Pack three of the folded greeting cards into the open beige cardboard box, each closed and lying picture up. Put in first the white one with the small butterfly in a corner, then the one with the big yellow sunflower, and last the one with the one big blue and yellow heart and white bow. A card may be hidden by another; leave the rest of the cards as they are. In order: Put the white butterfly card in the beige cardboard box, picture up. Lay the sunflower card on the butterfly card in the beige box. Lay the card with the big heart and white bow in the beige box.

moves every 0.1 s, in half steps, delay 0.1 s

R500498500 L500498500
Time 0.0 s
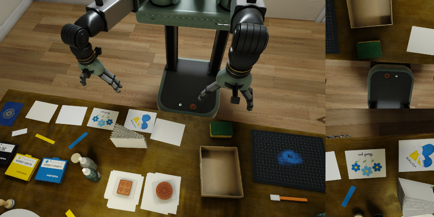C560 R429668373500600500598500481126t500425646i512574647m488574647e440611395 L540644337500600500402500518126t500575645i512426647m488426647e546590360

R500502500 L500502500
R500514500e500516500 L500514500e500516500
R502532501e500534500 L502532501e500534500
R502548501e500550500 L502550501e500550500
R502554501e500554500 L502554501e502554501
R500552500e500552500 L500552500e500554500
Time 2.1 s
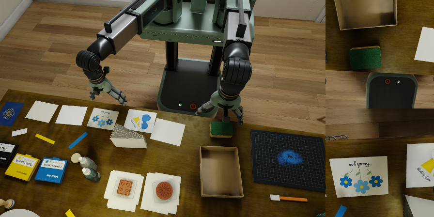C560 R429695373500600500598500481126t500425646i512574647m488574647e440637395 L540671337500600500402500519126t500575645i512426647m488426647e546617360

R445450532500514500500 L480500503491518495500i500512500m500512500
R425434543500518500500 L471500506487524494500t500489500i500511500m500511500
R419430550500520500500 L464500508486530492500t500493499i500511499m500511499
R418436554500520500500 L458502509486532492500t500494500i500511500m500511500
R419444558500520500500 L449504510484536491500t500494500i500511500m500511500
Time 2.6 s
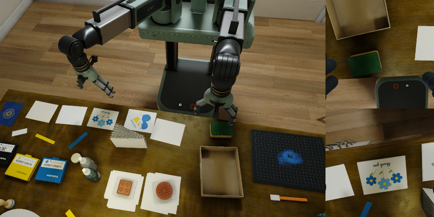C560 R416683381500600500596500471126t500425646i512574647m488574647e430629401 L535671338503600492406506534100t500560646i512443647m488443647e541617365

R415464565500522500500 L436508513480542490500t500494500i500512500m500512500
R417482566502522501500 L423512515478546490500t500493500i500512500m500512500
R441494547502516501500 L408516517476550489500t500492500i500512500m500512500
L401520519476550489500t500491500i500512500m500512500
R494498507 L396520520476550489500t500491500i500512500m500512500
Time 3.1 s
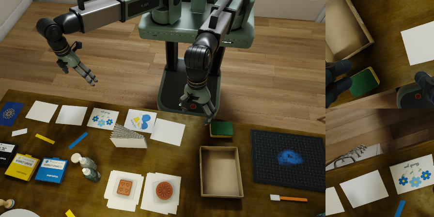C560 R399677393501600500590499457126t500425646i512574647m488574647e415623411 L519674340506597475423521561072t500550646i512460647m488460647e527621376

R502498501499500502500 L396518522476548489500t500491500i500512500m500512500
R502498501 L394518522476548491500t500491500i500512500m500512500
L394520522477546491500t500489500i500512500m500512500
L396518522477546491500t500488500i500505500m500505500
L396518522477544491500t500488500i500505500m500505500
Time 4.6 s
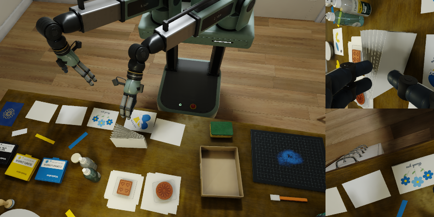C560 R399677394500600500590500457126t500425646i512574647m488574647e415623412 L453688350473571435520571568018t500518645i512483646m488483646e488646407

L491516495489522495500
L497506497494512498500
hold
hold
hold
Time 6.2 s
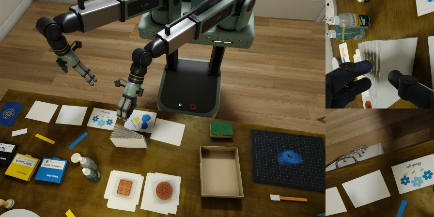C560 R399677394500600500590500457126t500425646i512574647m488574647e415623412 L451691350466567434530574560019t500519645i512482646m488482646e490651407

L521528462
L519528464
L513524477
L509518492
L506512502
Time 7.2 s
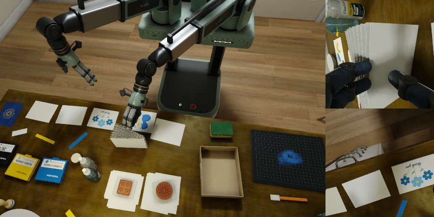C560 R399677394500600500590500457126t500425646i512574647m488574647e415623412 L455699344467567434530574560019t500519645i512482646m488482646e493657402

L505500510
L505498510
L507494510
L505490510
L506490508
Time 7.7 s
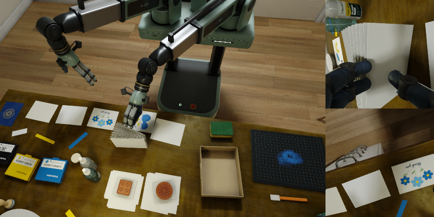C560 R399677394500600500590500457126t500425646i512574647m488574647e415623412 L456699346467567434530574560019t500519645i512482646m488482646e494657404

L504494507501500498500
L501498504503494488500
L498500501507488477500
L496502499511484470500
L496502499512480464500
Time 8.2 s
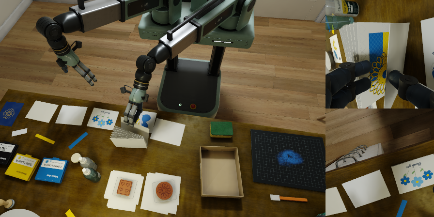C560 R399677394500600500590500457126t500425646i512574647m488574647e415623412 L457699347473570434532571562019t500519645i512482646m488482646e492655405

L496504499513480462500
L494504500513480460500
L494504498513480462500
L494506498513478462500
L496506499511478462500
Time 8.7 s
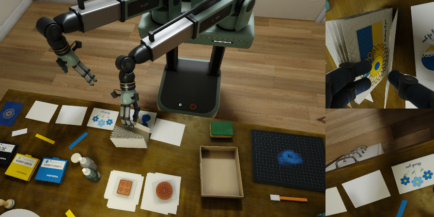C560 R399677394500600500590500457126t500425646i512574647m488574647e415623412 L456700347504580440540554574019t500519645i512482646m488482646e473652400

L496506499512480464500
L496502499510486474500
hold
L500500500501498496500
hold
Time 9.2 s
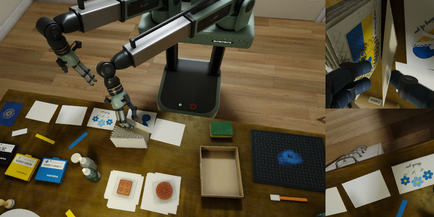C560 R399677394500600500590500457126t500425646i512574647m488574647e415623412 L456701347530580448541538583019t500519645i512482646m488482646e458653394

L502498501
Lt500496500i500505500m500505500
L502498501
L503500503t500496500i500505500m500505500
Lt500496500i500505500m500505500
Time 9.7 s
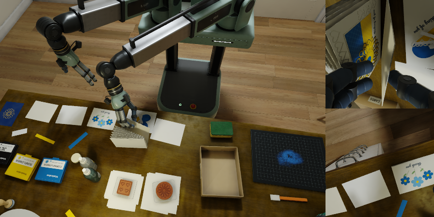C560 R399677394500600500590500457126t500425646i512574647m488574647e415623412 L456701347530580448541538583014t500516645i512485647m488485647e458653394

L505502505t500496500i500505500m500505500
Lt500496500i500505500m500505500
L505500505t500496500i500505500m500505500
L503500505t500496500i500505500m500505500
L503500505500502500500t500496500m500504500
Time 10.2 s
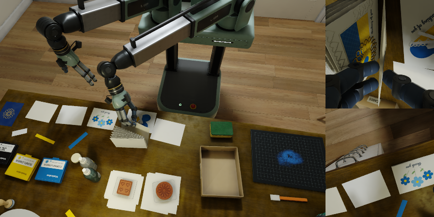C560 R399677394500600500590500457126t500425646i512574647m488574647e415623412 L456702348530580448541539583001t500511645i512492647m488492647e458653395

L503500505t500499500i500501500m500501500
L505500505t500496498i500504498m500503498
L505498505t500492496i500507497m500506497
L506492508t500490495i500508496m500508496
L510480515m500507497
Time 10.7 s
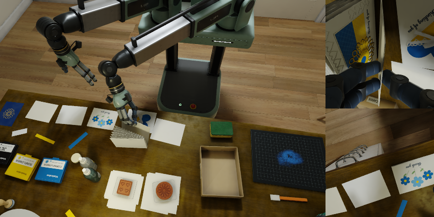C560 R399677394500600500590500457126t500425646i512574647m488574647e415623412 L457702349530580448542539582000t500509645i512494647m488495646e459653396

L516470525i500508496m500508497
L519462526504502495500
L521460521509506490500t500491496
L532458503518512480500
L547458482526518474500
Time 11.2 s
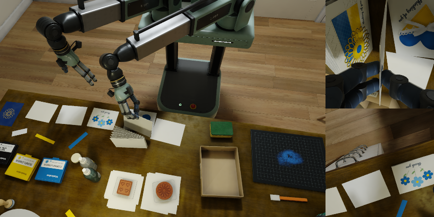C560 R399677394500600500590500457126t500425646i512574647m488574647e415623412 L460696354531580449544536582000t500508645i512495646m488495646e461648400

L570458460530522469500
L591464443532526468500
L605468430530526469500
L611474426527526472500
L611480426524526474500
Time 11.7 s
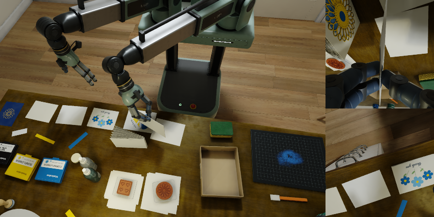C560 R399677394500600500590500457126t500425646i512574647m488574647e415623412 L476688346541582460562506578000t500508645i512495646m488495647e469640386

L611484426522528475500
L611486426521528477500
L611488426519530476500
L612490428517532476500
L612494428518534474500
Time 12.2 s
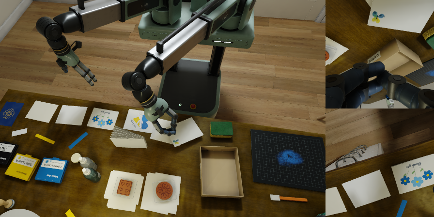C560 R399677394500600500590500457126t500425646i512574647m488574647e415623412 L501685329549580465576481562000t500505644i512497645m488498646e487638370

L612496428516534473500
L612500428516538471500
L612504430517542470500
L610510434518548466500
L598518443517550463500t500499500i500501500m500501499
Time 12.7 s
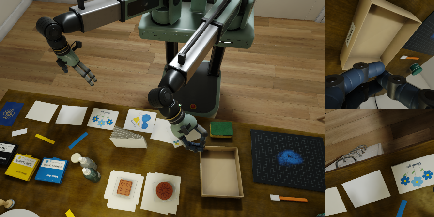C560 R399677394500600500590500457126t500425646i512574647m488574647e415623412 L526684313554574461583457535000t500505644i512497645m488498646e505641358

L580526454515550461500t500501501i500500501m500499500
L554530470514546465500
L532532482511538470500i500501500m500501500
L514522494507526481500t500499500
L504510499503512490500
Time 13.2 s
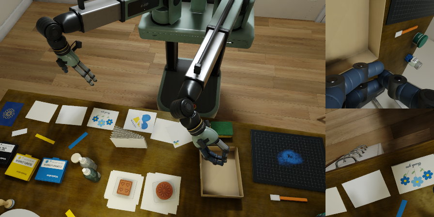C560 R399677394500600500590500457126t500425646i512574647m488574647e415623412 L542690303557564449574433499000t500506645i512497646m488496646e518651357

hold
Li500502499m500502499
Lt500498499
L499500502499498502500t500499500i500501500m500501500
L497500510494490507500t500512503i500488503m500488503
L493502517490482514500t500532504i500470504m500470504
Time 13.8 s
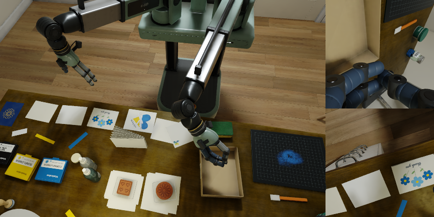C560 R399677393500600500590500457126t500425646i512574647m488574647e415623412 L543691303557563447571430495000t500506645i512497646m488497646e518653358

L489504524486474519500t500545502i500455502m500455502
L487504530484470520500t500540498i500456498m500456498
L483506537481466524500t500526496
L482510543480460526500
L476516554477456531500t500505499
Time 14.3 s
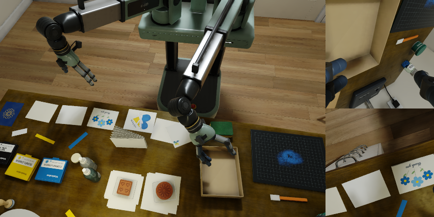C560 R399677394500600500590500457126t500425646i512574647m488574647e415623412 L540693308558565451579441516089t500554647i512448648m488448648e515653360

L472520563474450534500
L469522572471446535500
L467524580469444537500i500499500
L463528585468442539500
L461530587468442539500
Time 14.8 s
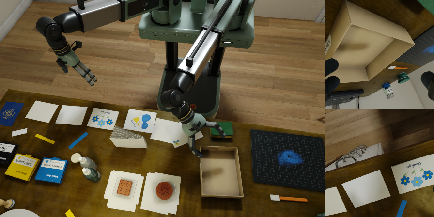C560 R399677394500600500590500457126t500425646i512574647m488574647e415623412 L534697322558571459577469556099t500559646i512443647m488443647e511654369

L458530588468440539500
L459530586466442538500
L461532587466442538500
L461532585466442538500
L462532581466442540500
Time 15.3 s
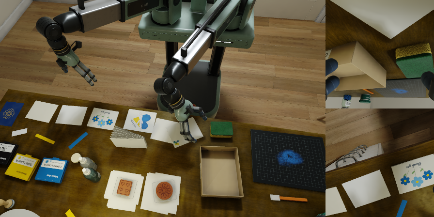C560 R399677394500600500590500457126t500425646i512574647m488574647e415623412 L524705342553577465547507588100t500559646i512442647m488443647e506657384

L464532575466442540500
L468532568466442540500
L472532561466442538500
L477532552466444538500
L482534541467446536500
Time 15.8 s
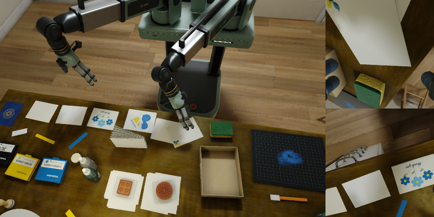C560 R399677394500600500590500457126t500425646i512574647m488574647e415623412 L516712358544583465499539592100t500559646i512442647m488443647e505660399

L487532530470452533500
L493528519472456532500
L499526512475462528500
L500522506478466525500
L501514502485478516500
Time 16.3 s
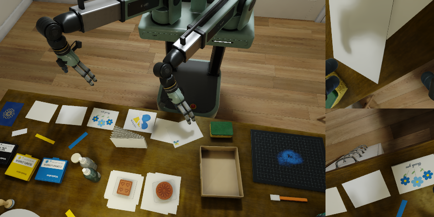C560 R399677394500600500590500457126t500425646i512574647m488574647e415623412 L513719365537584460456553572100t500559646i512442647m488443647e507665407

hold
hold
hold
L501518502501504498500
L501536502501506498500
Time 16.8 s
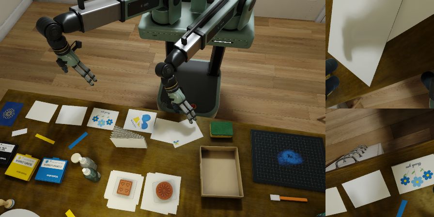C560 R399677394500600500590500457126t500425646i512574647m488574647e415623412 L513721365535584458446554564100t500559646i512442647m488443647e509667409

L501544504501508498500
L501540502
L501530502
L501520502
L505510505
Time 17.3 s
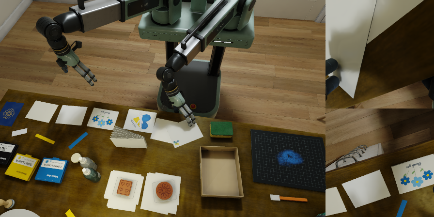C560 R399677394500600500590500457126t500425646i512574647m488574647e415623412 L513730366534584457449555566100t500559646i512442647m488443647e509673410

L509502511
L513500520
L515500527i500502500
L513500533
L511500534i500503500
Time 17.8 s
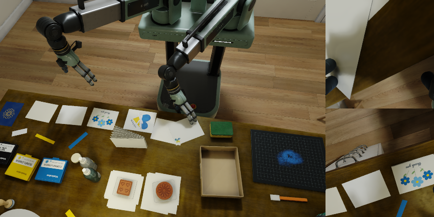C560 R399677394500600500590500457126t500425646i512574647m488574647e415623412 L515731370534583457449555566101t500559646i512440646m488441646e511674413

L509498534502500501500m500502500
L508494529
L507484521i500503501
L504476509m500502501
L501478502i500500501m500500501
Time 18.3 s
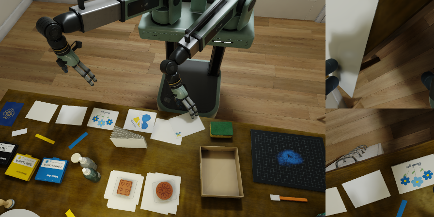C560 R399677394500600500590500457126t500425646i512574647m488574647e415623412 L517729376534584457449555566099t500559646i512443647m488442646e513673419

Li500499500
Lm500499500
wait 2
L503498497497498497500t500488500i500511500m500510500
L506496493493494496500
L507496491491492493500t500489500i500511500m500511500
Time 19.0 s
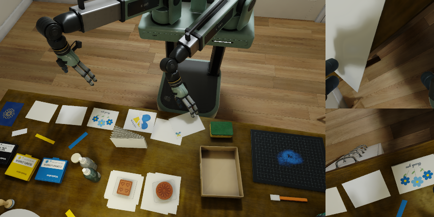C560 R399677394500600500590500457126t500425646i512574647m488574647e415623412 L517727376534584457449555566096t500557646i512445647m488444647e513671420

L509494492491492493500i500511500m500511500
L509494492492492491500t500497500i500511500m500511500
L511494491492492491500t500496500i500512500m500511500
L509496490490490491500t500493500i500512500m500512500
L509496490490490491500t500492500i500512500m500512500
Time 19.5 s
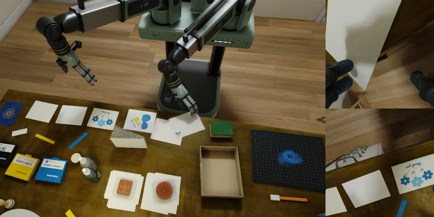C560 R399677394500600500590500457126t500425646i512574647m488574647e415623412 L519726374542579454448562559067t500546646i512462647m488461647e511673419

L509496492490490491500t500489500i500513500m500513500
L509496492492492491500t500488500i500512500m500513500
L509494490491492493500t500488500i500506500m500506500
L511494491491492493500t500488500i500504500m500506500
L511494491492492491500t500498499i500503499m500504499
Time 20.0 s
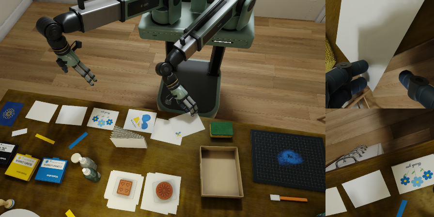C560 R399677394500600500590500457126t500425646i512574647m488574647e415623412 L521725372550572452449569551034t500530646i512479647m488478647e508675418

L509496492492492491500t500496498i500506498m500507498
L509496492490490491500t500498499i500502499m500502499
L509496492491490493500t500493499i500503499m500503499
L506496493493494494500t500491499i500505499m500505499
Lt500490497i500506498m500506498
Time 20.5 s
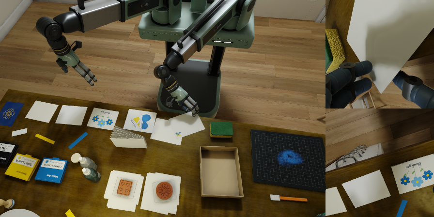C560 R399677394500600500590500457126t500425646i512574647m488574647e415623412 L523724370557566451450575543022t500523644i512483646m488483646e506678417

Lt500502501i500498501m500498501
Lt500504502i500494502m500494502
Lm500494502
Li500499501m500500501
Lt500496500i500505500m500505500
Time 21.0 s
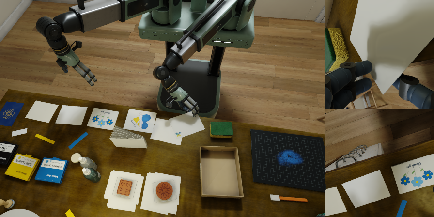C560 R399677394500600500590500457126t500425646i512574647m488574647e415623412 L523724370559564451451577541021t500520645i512482647m488482647e505679416

hold
L500498500t500496500i500505500m500506500
L498498501t500496500i500505500m500505500
Lt500496500i500505500m500505500
L498498501t500496500i500505500m500506500
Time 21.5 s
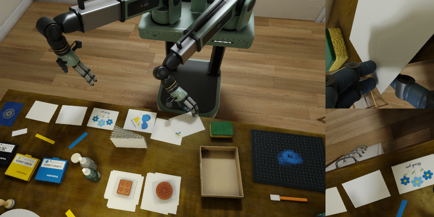C560 R399677394500600500590500457126t500425646i512574647m488574647e415623412 L523724370559564451451577541009t500515645i512489647m488489647e505679416

Lt500496500i500505500m500506500
L499498502502500501500t500499499i500502499m500502499
L499498502t500495497i500505497m500503497
L498498501t500490496i500508496m500506497
Lt500490496m500507497
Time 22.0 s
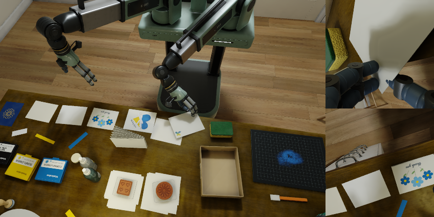C560 R399677394500600500590500457126t500425646i512574647m488574647e415623412 L523724370559564451451576541004t500513645i512491647m488492646e504678416

L498496499i500509496
L500494500i500510496
L500490500
L502474499
L505454497
